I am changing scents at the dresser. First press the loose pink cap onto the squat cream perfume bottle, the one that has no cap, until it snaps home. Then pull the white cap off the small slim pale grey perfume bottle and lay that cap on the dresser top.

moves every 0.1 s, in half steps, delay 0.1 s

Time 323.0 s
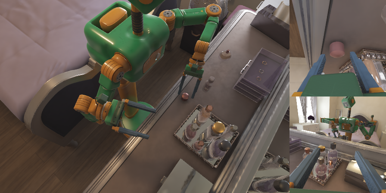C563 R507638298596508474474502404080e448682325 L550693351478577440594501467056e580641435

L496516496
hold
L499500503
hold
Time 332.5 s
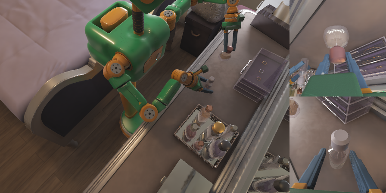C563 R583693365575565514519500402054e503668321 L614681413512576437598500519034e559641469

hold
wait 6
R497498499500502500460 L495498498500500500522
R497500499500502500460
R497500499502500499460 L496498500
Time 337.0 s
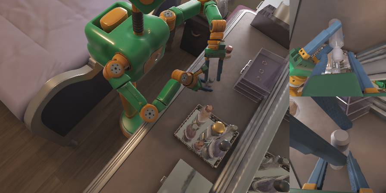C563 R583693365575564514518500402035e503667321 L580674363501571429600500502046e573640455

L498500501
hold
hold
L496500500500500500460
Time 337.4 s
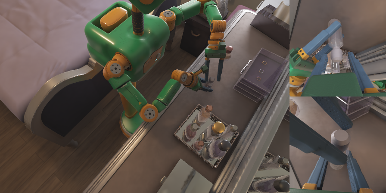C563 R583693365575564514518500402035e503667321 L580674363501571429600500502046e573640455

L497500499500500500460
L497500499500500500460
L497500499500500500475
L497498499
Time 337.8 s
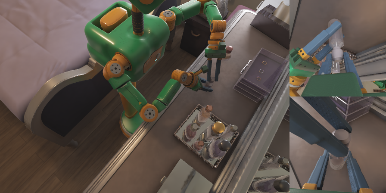C563 R583693365575564514518500402035e503667321 L580675363501570429600500502025e573640455

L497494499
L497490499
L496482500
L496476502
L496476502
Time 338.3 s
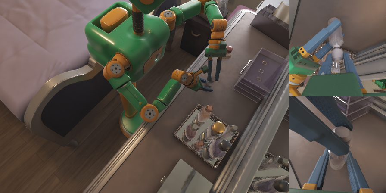C563 R583693365575564514518501402035e503667321 L580673362501570429600500502025e573640454

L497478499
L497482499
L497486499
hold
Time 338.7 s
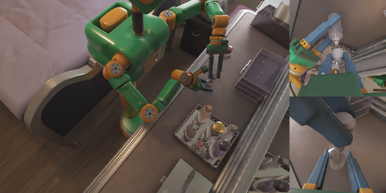C563 R583693365576564514518500402035e503667321 L580668363501570429600500502026e573639454

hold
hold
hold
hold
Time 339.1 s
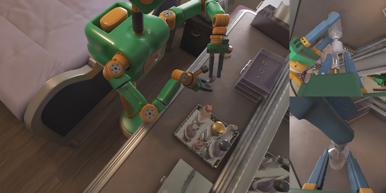C563 R583693365575564514518500402035e503667321 L580667363501570429600500502026e573638454

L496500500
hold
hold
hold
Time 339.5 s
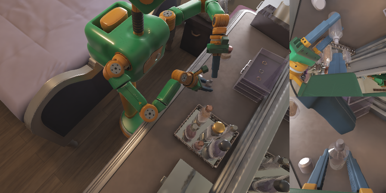C563 R583693365575564514518500402035e503667321 L580667363501570429600500502000e573638454

R496498500500500500519 L497500499500500500540
L497500499500500500540
R495498498 L496500500500500500540
R493496499 L496498500500500500521
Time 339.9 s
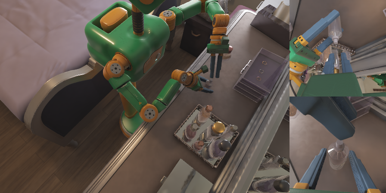C563 R583693365575564514518500402054e503667321 L580667363501570429600501502025e573638454

R486486498
R473474496
R458456492
R446438491 L496500500
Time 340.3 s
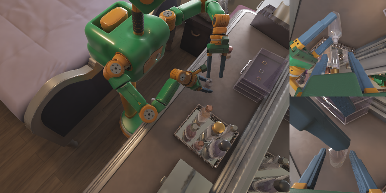C563 R580689364575564514518501402054e502665318 L580667363501570429600501502046e573638454

R443428489
R446428491
R459440494
R473458496
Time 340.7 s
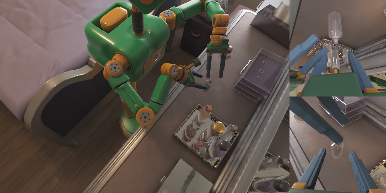C563 R570676362576564514518501402054e501660314 L580667363501570429600501502046e573638454

R485478496
hold
hold
hold
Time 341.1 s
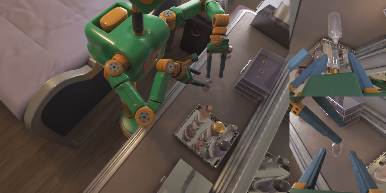C563 R566670362575564514518501402054e501656313 L580667363501570429600501502046e573638454

R479504486500498504500 L497502521496498500500
R460508469500498513500 L499504547491494500500
R439512450499498521500 L500506576488490499500
R426514437499498525500 L501510596489488501500
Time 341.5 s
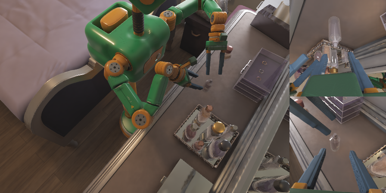C563 R561671357571569516519502402054e498656311 L581668369503567426600501505046e569639460

R419514429499502525500 L502514606496488500500
R418512427497504526500 L501518609504488500500
R418510427497508526500 L500522610515488499500e414508539
R420508426497512526500 L500526610522490500500e428510525
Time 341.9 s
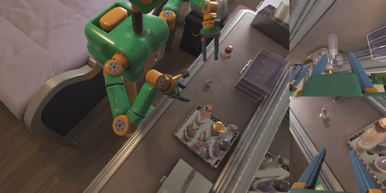C563 R545673343558580515518505402054e482654303 L581671392511565425599500514046e548640476

R418506427497516524500 L500528610530490503500e445504516
R417504428498518523500 L495530606538490503500
R416500431497520521500 L491530597540492504500
R413498430498522519500 L490528588540494504500
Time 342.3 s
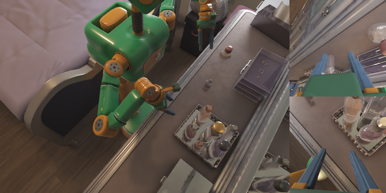C563 R526673326545589508504507400054e461648301 L581677417515582444598497522046e533641480

R412496432498524519500 L489528580539496507500
R413496434499526516500 L487528576540496509500
R412494437498528514500 L487528572540496509500
R410492438500530513500 L485526568538498510500
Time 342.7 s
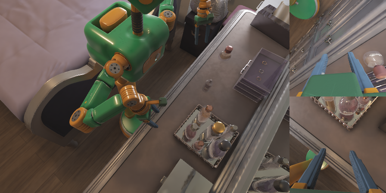C563 R511672313538593502488507401054e447644305 L579683431511593466597497523046e531638480

R411490440499530512500 L483526564538498512500
R409488440500532509500e435450566 L481526561538500512500
R409486443499532507500e446464565 L480528557538500512500
R409486445498532505500e458476559 L479528556538500512500
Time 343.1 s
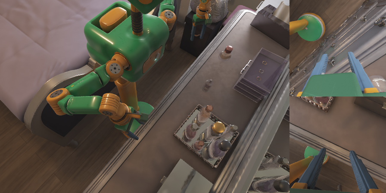C563 R492670301532595495466506406054e430632317 L575688444503600492597499523046e533633479

R409486448497534504500 L477528552536500513500
R407486448496534502500 L475530548534500514500
R406486451496532500500 L472532548535502516500
R407486453495532498500 L470532547535502516500
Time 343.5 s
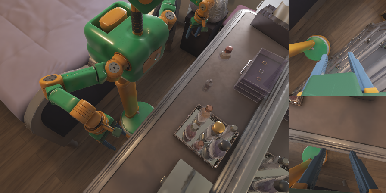C563 R474667290529595487445505416054e422628329 L570695455492598517597504524046e537630478

R405484454494532496500 L468534543535502516500
R404484457492532497500 L464538540535502516500
R402484457489530496500 L459542539533502517500
R401484460487528496500 L453546535533502517500
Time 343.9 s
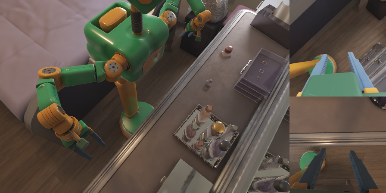C563 R454663280529593477428505430054e419628337 L562703464481589542597510524046e544630476

R401484463485526496500 L443556529533502517500
R404486465485526496500 L435564522530502516500
R419488472486522498500 L428568509524500512500
R438492480488516499500 L426570495520498508500
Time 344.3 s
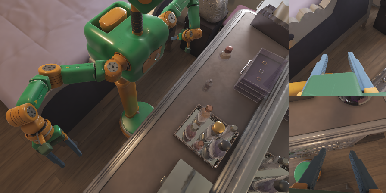C563 R434660273528588462417503444054e417629341 L549716470471573562595516526046e557637471

R465496489 L424570482513496504500
L424568469505494502500
R499500498499502503500 L424566456499490498500e519578445
R500500500 L426564446496486493500
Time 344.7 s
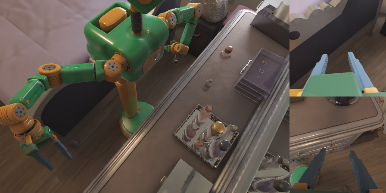C563 R428659271527587458415501448054e417630342 L532730466467566568594517530046e566655461

L430560437494484492500
L430556428491480491500
L433552420487474488500
L435550416487472488500
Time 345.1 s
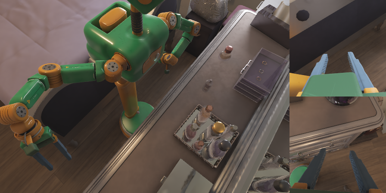C563 R428659271526587457414500449054e417629342 L516743452464569562591512540046e566672448

L441544413489468488500
L443540410488466486500
L450536409489464488500
L455530411491462487500
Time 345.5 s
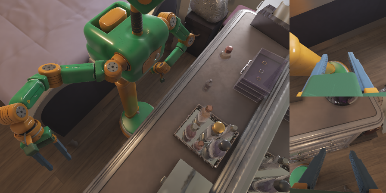C563 R428659271526587457414500449054e417629342 L503752434459577549581506558046e560683439

L462526416494460488500
L466522419495462489500
L469520421495462491500
L474516426495462491500
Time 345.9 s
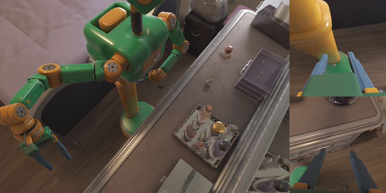C563 R428659271526587457414500449054e417629342 L494757416454581536563502578046e553689432

L481512440496468493500
L489510456497478495500
L497506477498488496500
L501502493
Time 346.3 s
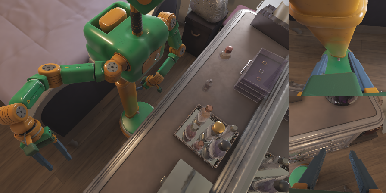C563 R428659271526587458414500449054e417629342 L489759405452584526546499589046e547692428

hold
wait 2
L503500501
R505500502 L505502502
R508500503 L508502503
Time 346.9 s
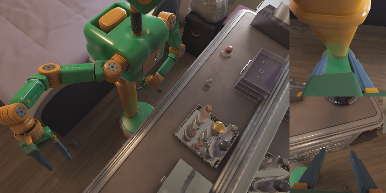C563 R428659271526587457414500449054e417629342 L489759405452584525546500589046e547692428

hold
hold
hold
R501500502
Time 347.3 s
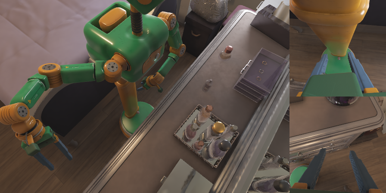C563 R428659271526587457414500449054e417629343 L490759405452584525546500589046e548692428

R501504502e499512494 L501504502
R501508502e500516496 L501510502e504508496
R503514501e499518498 L500516500e504516496
R503522501e500522500 L502522499e501524497
R503528501e500530500 L503528501e500530500
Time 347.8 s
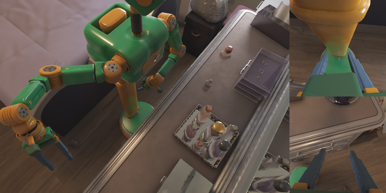C563 R428661271526587458414500449054e417632342 L490761405452584525546500589046e548694428

R501534502e500536500 L501536502e500536500
R501540502e500542500 L501542502e500540500
R501546502e498544501 L500548500e499542498
R504552503e499546503 L500552500e496544497
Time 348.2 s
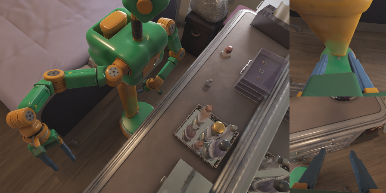C563 R428669271526587457414500449054e417640342 L490769405452584525546500589046e548701428

R504548503e498546501 L503548501e497544499
R501544502e500544500 L503544501e500542500
R501540502e499542498 L501542502e500542500
R501540502e500542500 L501542502e500542500
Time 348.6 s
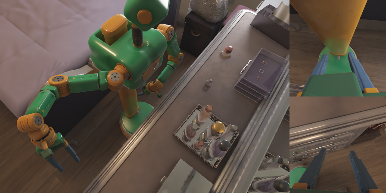C563 R428679271526587457414500449054e416649343 L490779405452584525546500589046e548710427

R501540502e500542500 L500542500e500542500
R501542502e500542500 L502542499e500542500
R503542501e500542500 L503544501e500542500
R503540501e500542500 L501542502e500542500
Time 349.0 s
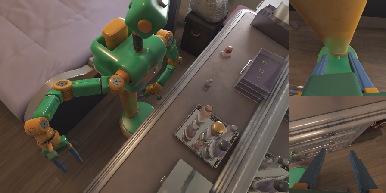C563 R428690271526587457414500449054e416661343 L490789405452584525546500589046e548721427

R502542504e500544500 L501542502e500542500
R502542504e500542500 L500542500e500542500
R501540502e501542497 L501540502e500542500
R503542501e501542497 L501542502e500542500
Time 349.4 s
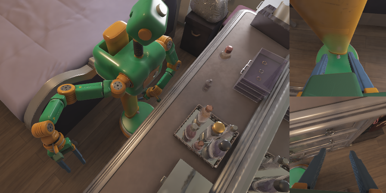C563 R428698271526587457414500449054e416667343 L490797405452584525546500589046e548728427

R503542501e500542500 L501544502e500542500
R501540502e500542500 L500542500e500542500
R501538502e501542497 L502540499e500542500
R501542502e500544500 L502544499e500542500
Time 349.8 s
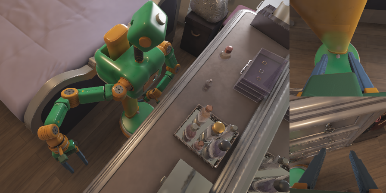C563 R428708271526587457414500449054e416679343 L490807405452584525546500589046e548739427

R503542501e500542500 L501544502e500542500
R503540501e500542500 L501542502e500542500
R501540502e500542500 L501540502e500542500
R501542502e500542500 L500542500e500542500
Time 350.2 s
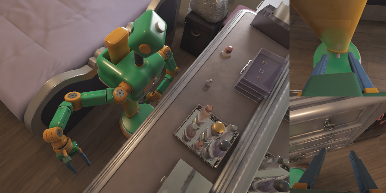C563 R429715271526587457414500449054e416685343 L490815405452584525546500589046e548746427

R501542502e500542500 L500542500e500542500
R501540502e499542498 L500540500e500542500
R501540502e500542500 L501542502e500542500
R503542501e500542500 L501544502e500542500
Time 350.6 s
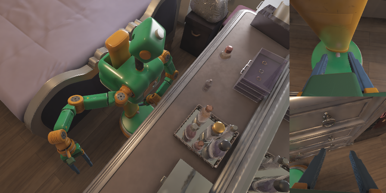C563 R428725271526587457414500449054e416697343 L490825405452584525546500589046e548757427

R503542501e500542500 L503542501e500542500
R501540502e499542498 L502542499e500542500
R501540502e499542498 L500542500e500542500
R501544502e500544500 L500544500e500542500
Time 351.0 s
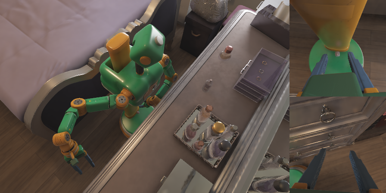C563 R428733271526587457414500449054e416703343 L490833405452584525546500589046e548764427

R503542501e500542500 L501542502e502542499
R503540501e500542500 L501542502e502542499
R501540502e501542497 L501542502e500542500
R501542502e500542500 L500542500e500542500
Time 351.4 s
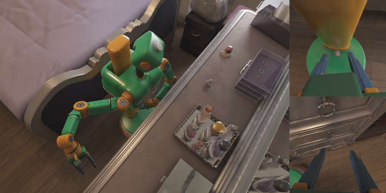C563 R429744271526587457414500449054e416715343 L490843405452584525546500589046e548776427

R501542502e500542500 L500544500e500542500
R501542502e500542500 L502542499e500542500
R500540500e501542497 L502540499e500542500
R502536499e501540497 L500536500e503542501
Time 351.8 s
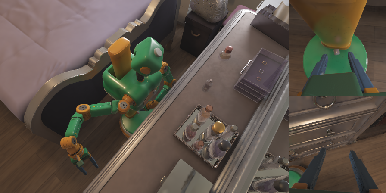C563 R428752271526587457414500449054e416721343 L490851405452584525546500589046e548782427

R503530501e503538496 L501532502e504540503
R501522502e501530497 L501524502e503532501
R501516502e500518500 L500518500e500520500
R501510502e500510500 L500512500e500510500
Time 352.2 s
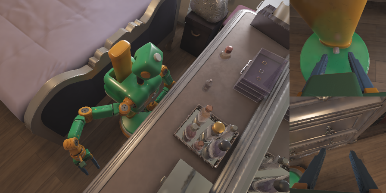C563 R428758271526587457414500449054e417729342 L490858405452584525546500589046e548791428

hold
hold
hold
R503508501 L500508500
R503522501e500522500 L500522500e500518500
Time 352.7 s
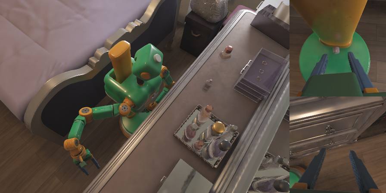C563 R428759271526587458414500449054e417730342 L490859405452584525546500589046e548792428

R500538500e500538500 L501538502e500536500
R500546500e500546500 L501548502e500546500
R501548502e498546501 L500550500e497546499
R503544501e500544500 L500544500e500544500
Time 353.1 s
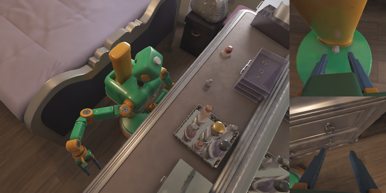C563 R428767271526587458414500449054e417737342 L490866405452584525546500589046e548798427

R501530502e501536497 L502532499e504540503
R501512502
hold
hold
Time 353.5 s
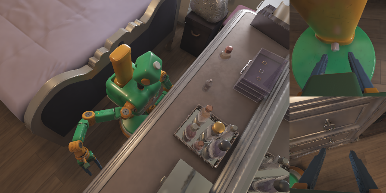C563 R428773271526587457414500449054e417744342 L490873405452584525546500589046e548806428

hold
hold
hold
Le485506514
L498500501e468510525
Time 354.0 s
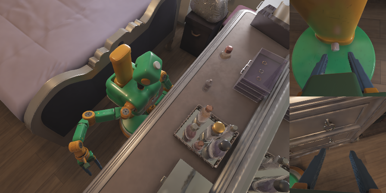C563 R428773271526587458414500449054e417744342 L490873405452584525546500589046e548805428

L498500501e461512529
Le459510525
L498506501501498502500e466508517
L492518502502498504500e480504501
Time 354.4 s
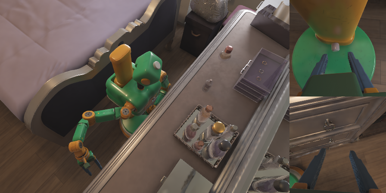C563 R428773271526587458414500449054e417744342 L490873405452584525546500589046e541808433

L484532504504498507500
L477546503505498509500
L473554505505498509500
L474550506
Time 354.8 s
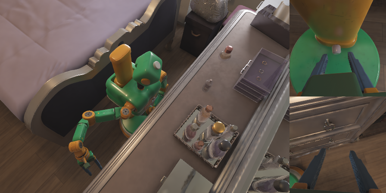C563 R428773271526587458414500449054e417744342 L487879405448581527545499589046e536809431

L477540507499498503500e469504487
L483528506e472502494
L489516505500500500500e480502496
L495508503500500500500
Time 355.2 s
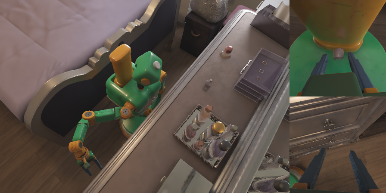C563 R428773271526587458414500449054e417744342 L482888407445579527544500590046e529810427

hold
hold
L503500501500500500460
L503500501500500500460
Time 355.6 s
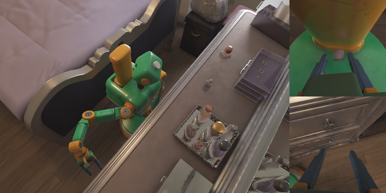C563 R428773271526587458414500449054e417744342 L481889407445579527544500590045e529810427

L500500500500500500464
hold
hold
hold
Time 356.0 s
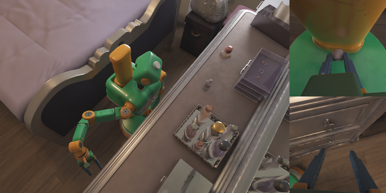C563 R428773271526587458414500449054e417744342 L481889407445579527544500590024e529810427

L503500501
L506486499
L512468496
L520454495
L526446494
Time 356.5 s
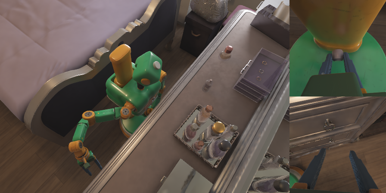C563 R428773271526587458414500449054e417744342 L483884406445579527544500590024e531810429

L528448493
L526458494
L516476496
hold
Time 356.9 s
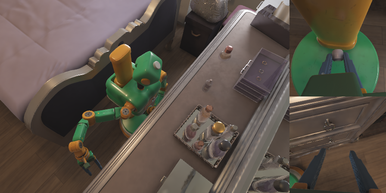C563 R428773271526587457414500449054e417744342 L488874405445579527544500590024e537808433

L502498499
hold
hold
R501498502 L500498500
